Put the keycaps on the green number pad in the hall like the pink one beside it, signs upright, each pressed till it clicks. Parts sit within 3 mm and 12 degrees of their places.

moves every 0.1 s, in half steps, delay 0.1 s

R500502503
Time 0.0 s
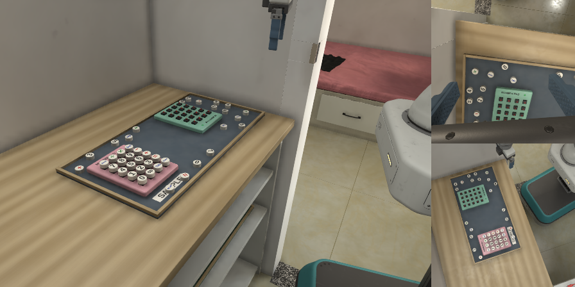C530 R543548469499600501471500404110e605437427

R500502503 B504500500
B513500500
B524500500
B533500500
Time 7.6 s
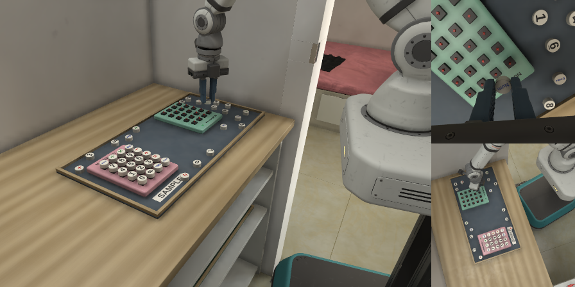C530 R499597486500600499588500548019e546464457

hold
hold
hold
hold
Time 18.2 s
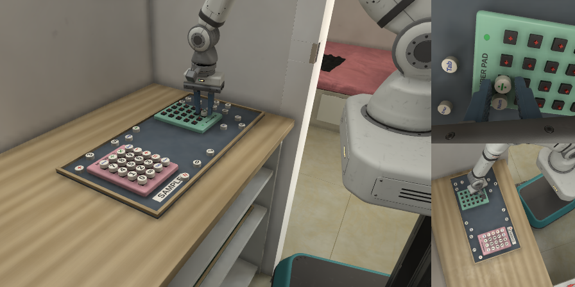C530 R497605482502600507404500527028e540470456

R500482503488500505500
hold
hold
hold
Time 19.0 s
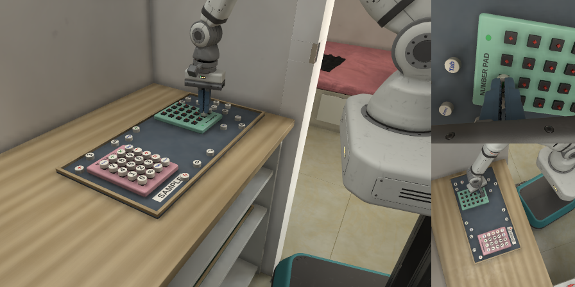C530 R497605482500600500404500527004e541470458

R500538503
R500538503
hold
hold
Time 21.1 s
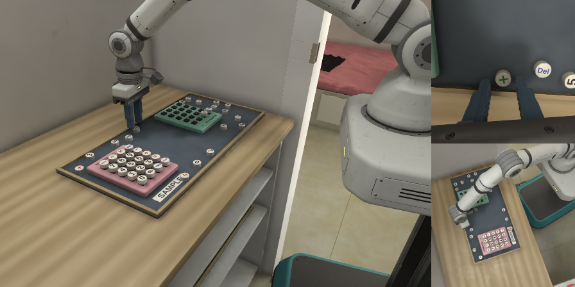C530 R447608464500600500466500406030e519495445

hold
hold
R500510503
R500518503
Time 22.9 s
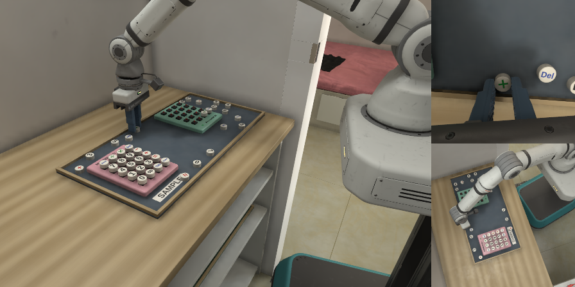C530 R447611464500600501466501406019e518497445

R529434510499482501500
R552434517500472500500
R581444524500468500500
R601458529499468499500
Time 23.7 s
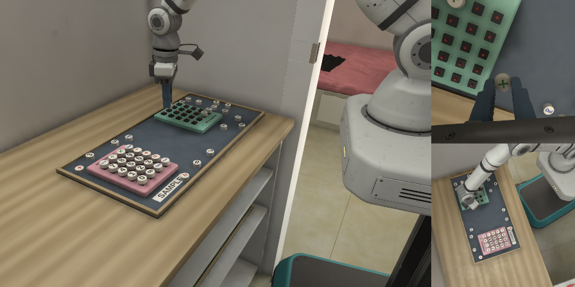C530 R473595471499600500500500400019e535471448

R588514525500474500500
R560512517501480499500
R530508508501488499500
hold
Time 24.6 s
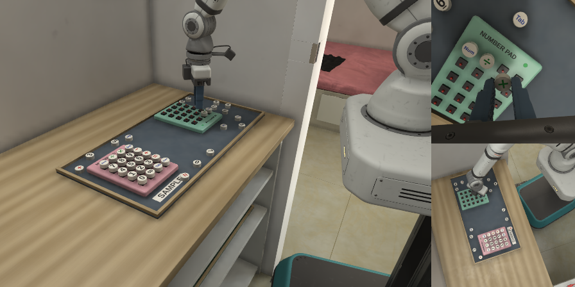C530 R493597476500600500521500402019e542465452

R500550503
R500540503
R501522501
R501510501
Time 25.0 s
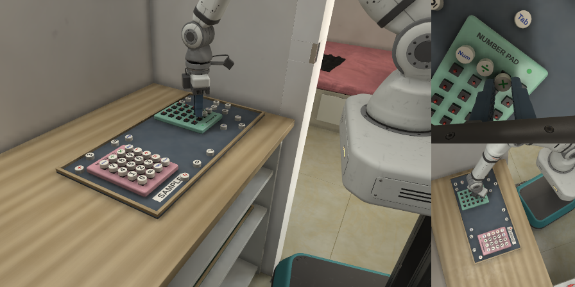C530 R492604476501600500520500402019e539470454

R501506501500500500510
R501504501500500500509
hold
hold
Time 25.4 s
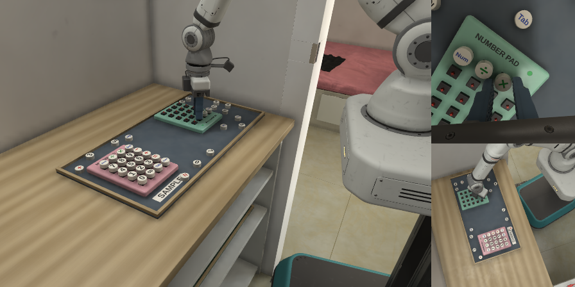C530 R493606476500600500520500402027e538471454

R502494504
R504482504
R506480503499500501479
R504488501
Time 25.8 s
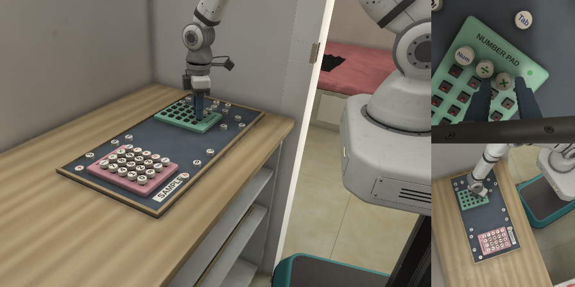C530 R493604476500600500520500402028e539470454

hold
R500502503
hold
hold
R500508503
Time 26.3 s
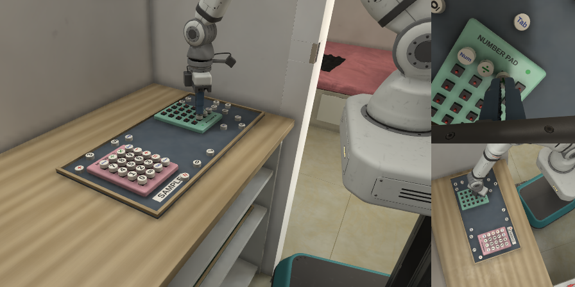C530 R493602476500600500520500402005e540468454

R501520501
R501532501
R501538501
R500538503
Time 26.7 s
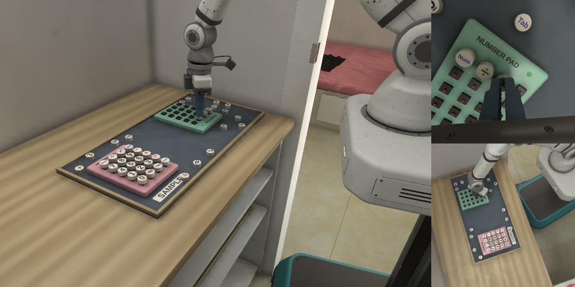C530 R493605476500600500520500402005e539470455

R500540503
hold
hold
R500510503
R497482500501500499525
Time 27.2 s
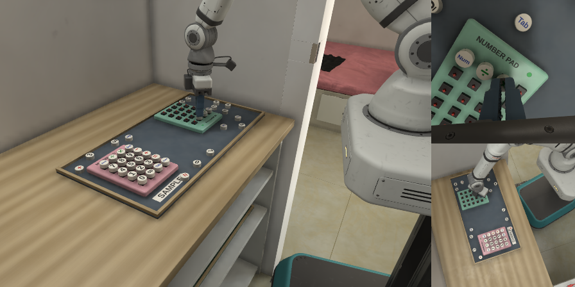C530 R493605476499600500520500402005e539470455

R477470490501498499500
R455468476500494500500
R423480460500490500500
R398488449500488500500
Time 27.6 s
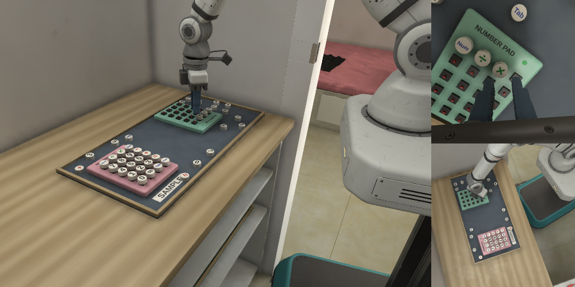C530 R489600474500600500522500402025e539468452

R385492440500488500500
R383498438499488501500
R385508440499488501500
R391518442499488501500
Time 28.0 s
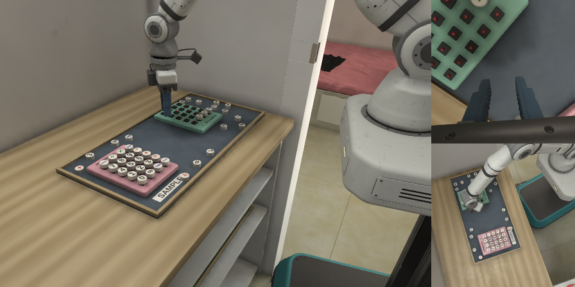C530 R467598463501600500530500405030e530475444

R407532451500488500500
R429546463499488501500
R458550478500490503500
R481542491500494503500
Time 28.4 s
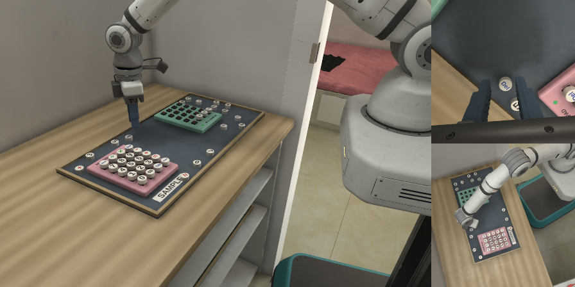C530 R448603452501600500538500407030e520488438

R494524500
hold
R500502503
hold
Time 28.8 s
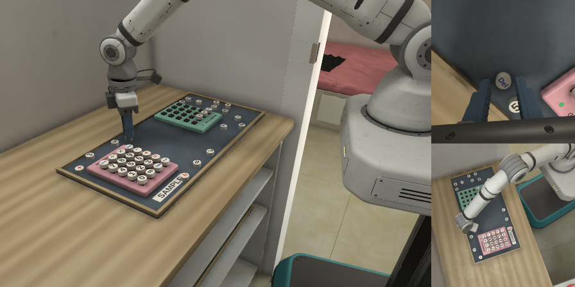C530 R445608451500600500540500408030e517493437

hold
R501510501
R500516500
R500520500
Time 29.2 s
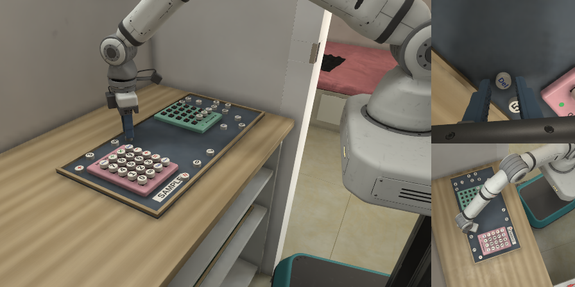C530 R445609451500600500540500408030e517493437

R499516501500500500470
hold
hold
R501502501
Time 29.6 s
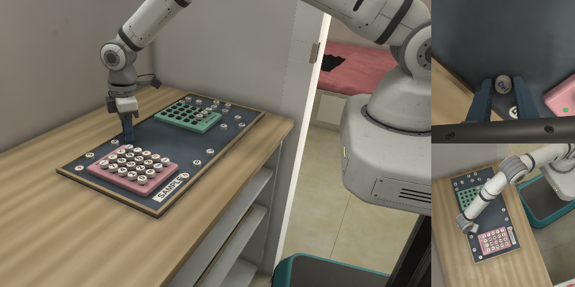C530 R445612451500600500540500408020e516496437

R503498503
R504478504
R510452507500498500500
R528434514
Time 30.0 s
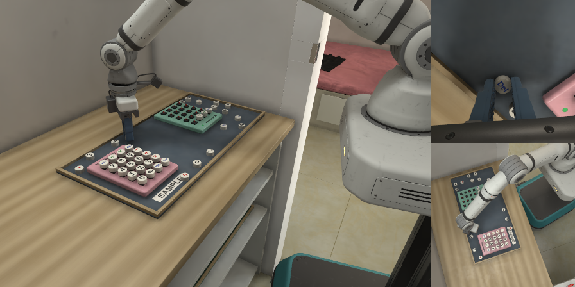C530 R445610451500600500540500408019e517494437

R551434524499496499500
R578444535499496499500
R600458544499494499500
R612478549
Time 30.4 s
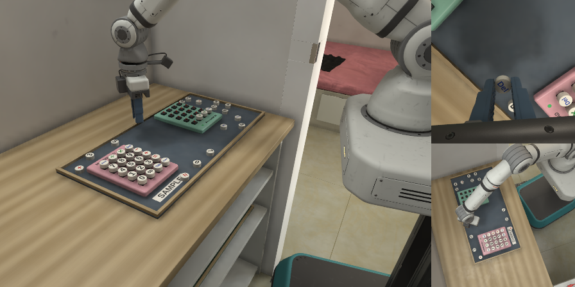C530 R455598455500600500542500409019e525481439

R612494552500496500500
R610508551500496500500
R605514548500494500500
R584516538
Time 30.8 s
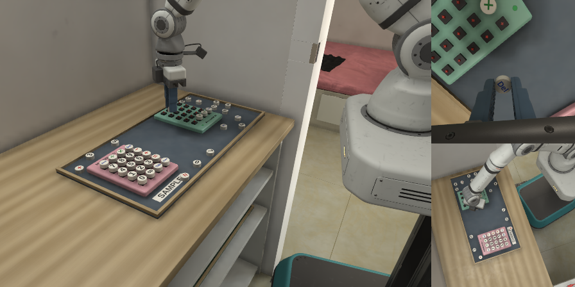C530 R477595465499600500545500411019e536468445

R559514527
R530508514
hold
hold
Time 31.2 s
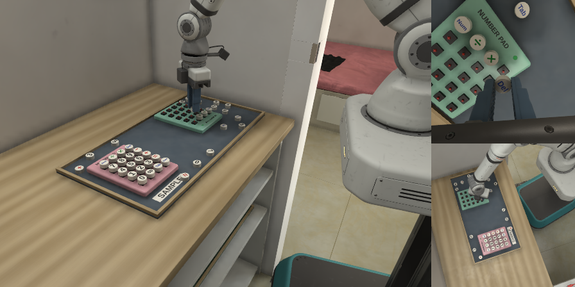C530 R490597470499600500547500412019e541465449

hold
hold
R500526500500492500500
R500548500500486500500
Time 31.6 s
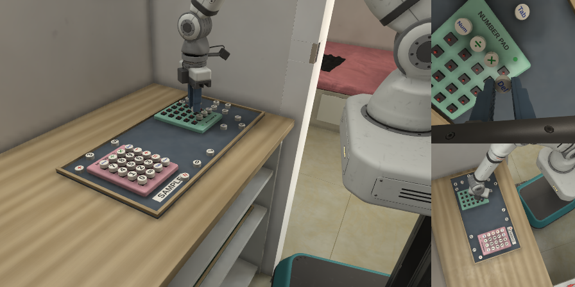C530 R490597470500600500547500412019e541465449

R500550500
R499532501500496500500
R501514501
R501508501500500500510
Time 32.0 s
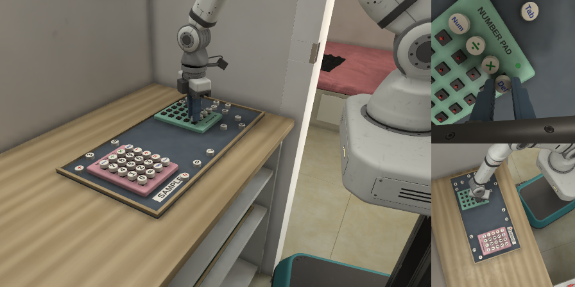C530 R490605470500600500552500415019e537470451

R501504501500500500509
R501504501
hold
R500500503
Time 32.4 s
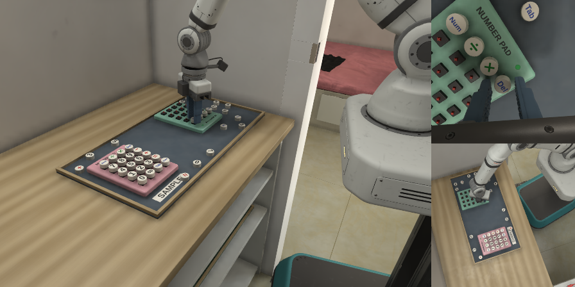C530 R490606470500600500552500415028e536471451

R502488504
R502478504500500500479
R503482503
hold
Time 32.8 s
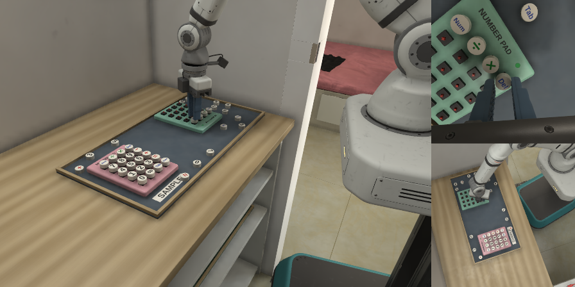C530 R490603470500600500552500415015e538469450

hold
R500504503
R500514503
R501526501
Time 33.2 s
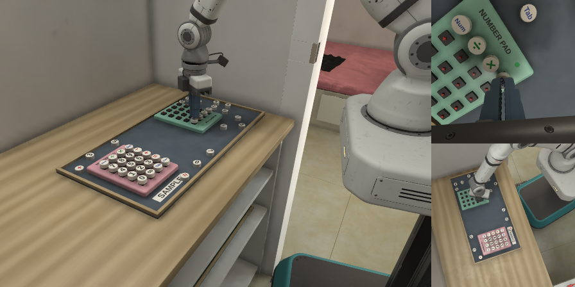C530 R490603470500600500552500415004e538468450

R500536500
R500538500
R500540500
hold
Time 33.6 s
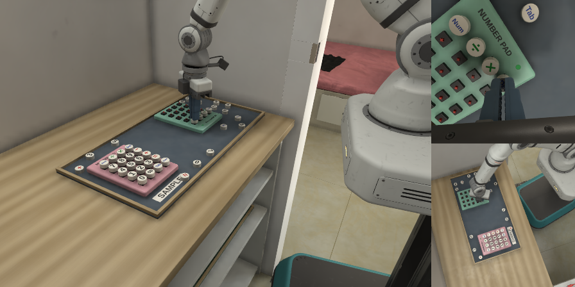C530 R490605470499600501552501415004e536470451

hold
R500508500
R501482499499502499526
R507470480499510499500
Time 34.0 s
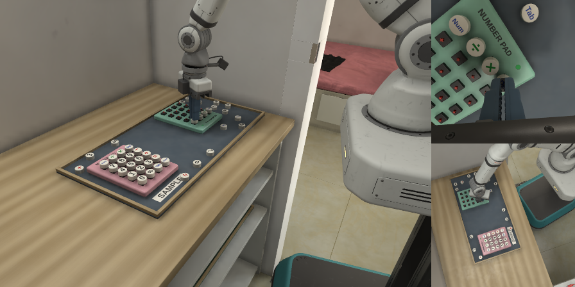C530 R490604470500600500552500415004e537470451

R519468455499522501500
R526482426500534500500
R532490405500542500500
R537498393500546500500
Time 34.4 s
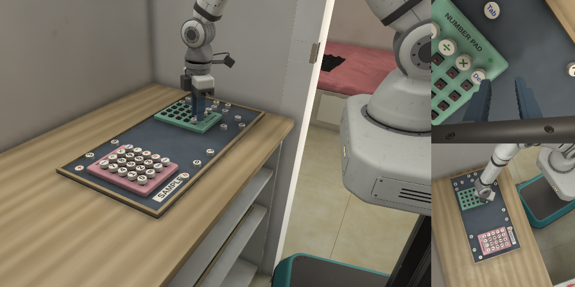C530 R493599459500600500537500407030e540464445

R540506396500546500500
R534526412500546500500
R523542432499544499500
R515548460499534499500
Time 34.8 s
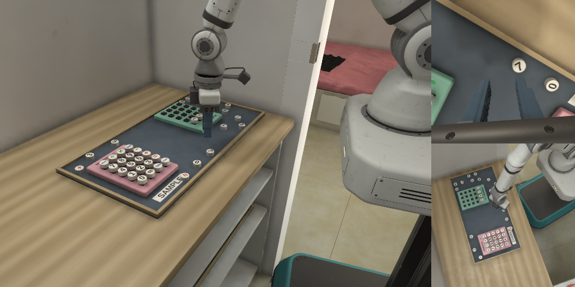C530 R500602439500600501506501400030e541460434

R508542483499522499500
R504526496
hold
R500502503499500501500
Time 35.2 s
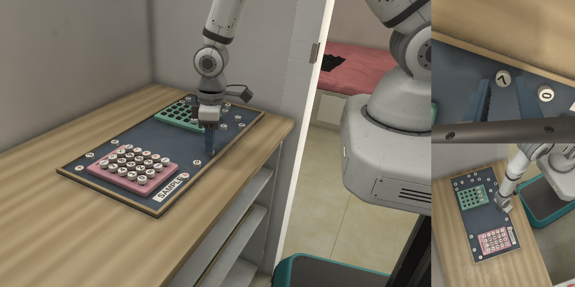C530 R502608435501600500492500400030e536464431

hold
hold
hold
R501512501
R501520501
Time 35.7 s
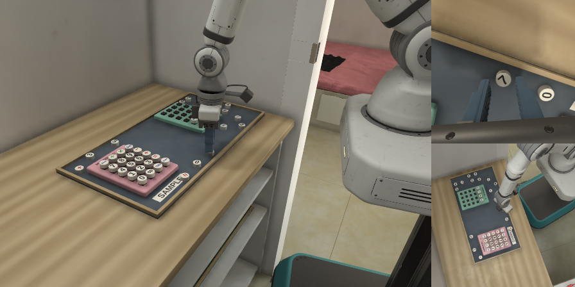C530 R501608436500600500492500400030e536464432

R501522501
R500516503500500500470
R501510501
hold
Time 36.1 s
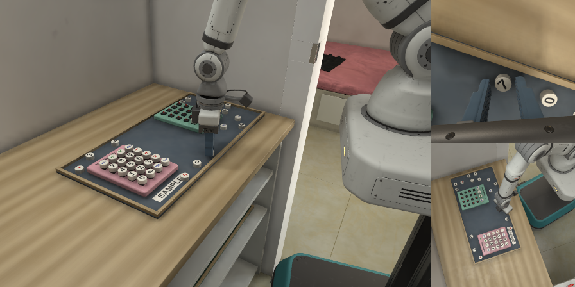C530 R502612436500600500492500400030e534467432

hold
R500498503
R500476506500506500500
R498452511500514500500
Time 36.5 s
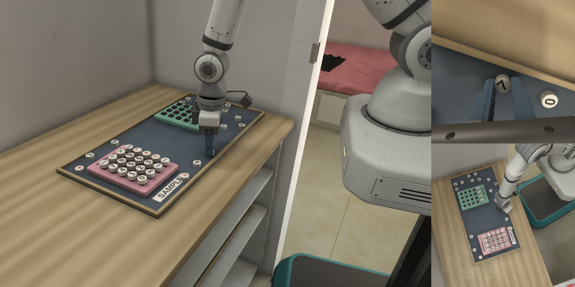C530 R502612435500600500492500400019e533467432

R496436531500528500500
R494436554500544500500
R489444584500552500500
R486456603500554500500
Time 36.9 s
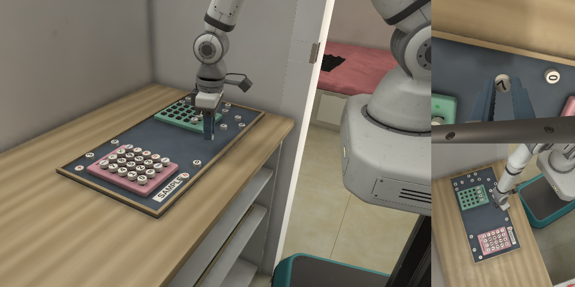C530 R501600441500600500474500403019e541459434

R485474613500554500500
R483490614501556499500
R485504613501554499500
R483510614500554500500
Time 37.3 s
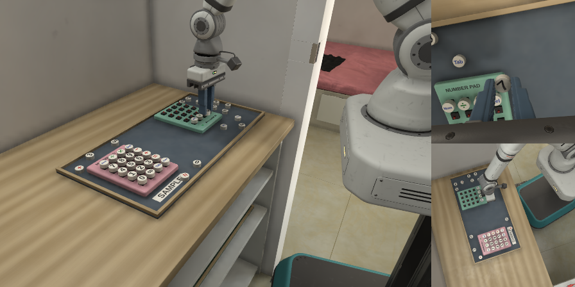C530 R498594462500600500440500420019e546459444

R486516614501554501500
R487518610501552501500
R489516587501544499500
R491512561500532500500
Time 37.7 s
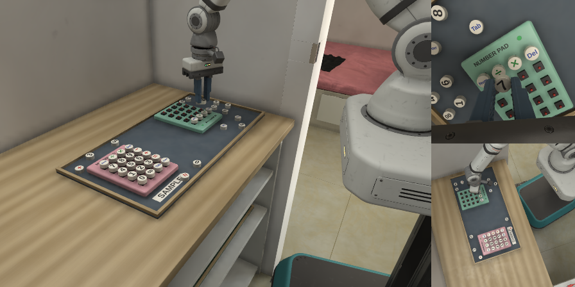C530 R495596484500600500415500448019e544466457

R496508531500518500500
R499504513501506501500
R500502503
hold
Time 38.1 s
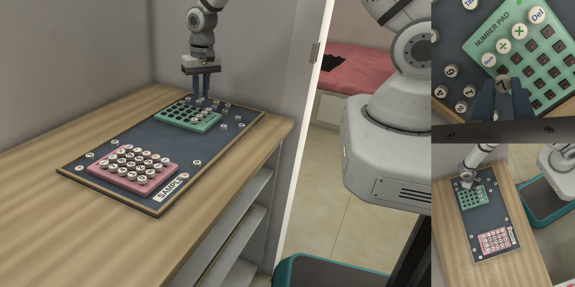C530 R494597493500600500408500462019e544469461

hold
R501526501
R503548500
R503550500
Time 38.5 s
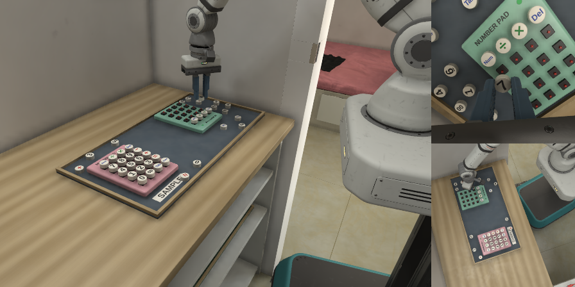C530 R494598492500600500408500461019e543470461

R501532501
R501516501
R500508503500500500510
hold
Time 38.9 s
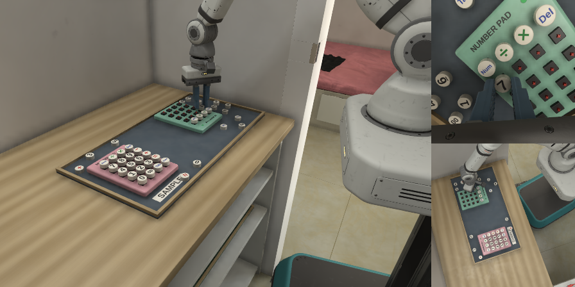C530 R494605492500600500408500461019e541474463

hold
R501504501
R501500501
R503490500
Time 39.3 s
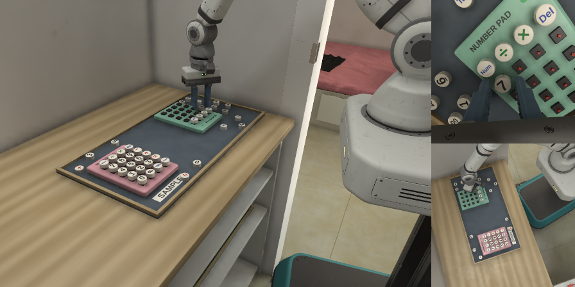C530 R494606492500600500408500461029e541474463

R501478499500500500479
R501482499
hold
hold
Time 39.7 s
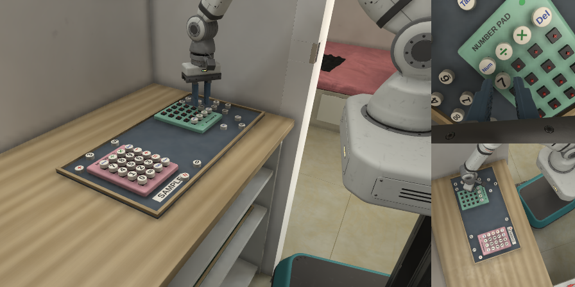C530 R494602492500600500408500461020e542472462

hold
hold
R500504503
R500514503
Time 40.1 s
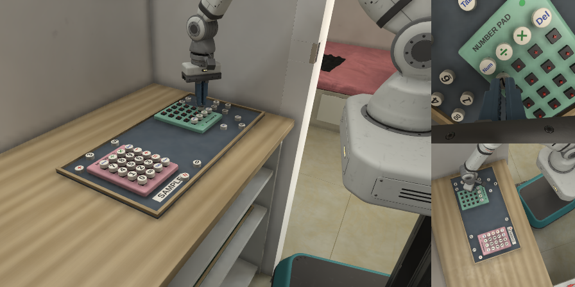C530 R494602492500600500408500461005e542472462

R501526501
R501536501
R501538501
R501540501
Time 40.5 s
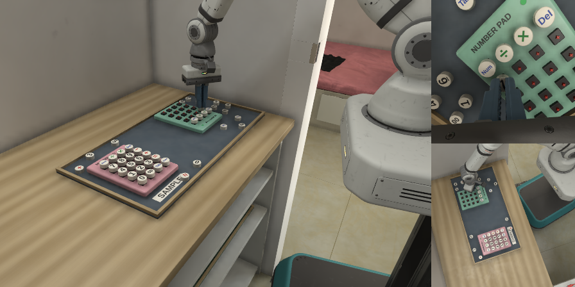C530 R494604492499600501408500461005e541473463

hold
hold
R501510501
R504482501499502499525
R519472490499512499500
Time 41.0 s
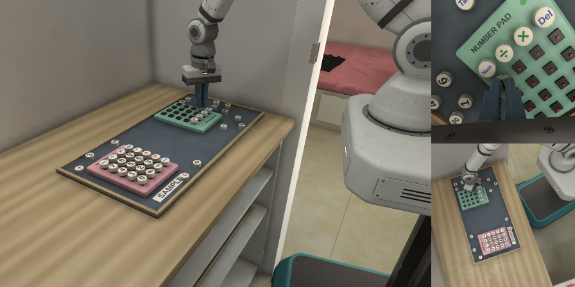C530 R494604492500600500408500461005e541473463

R543468476500524500500
R569482462500538500500
R588490453500548500500
R600498445500552500500
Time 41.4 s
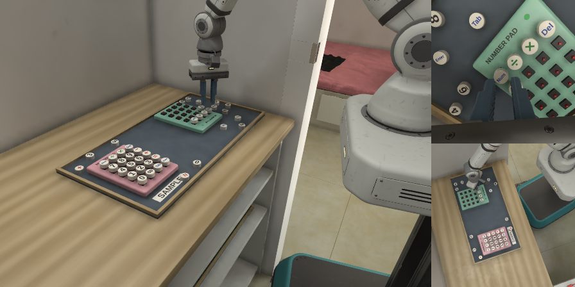C530 R502599488500600500403500475023e546466460

R599506447500552500500
R583526456499552499500
R562540467499550499500
R539546481499538499500
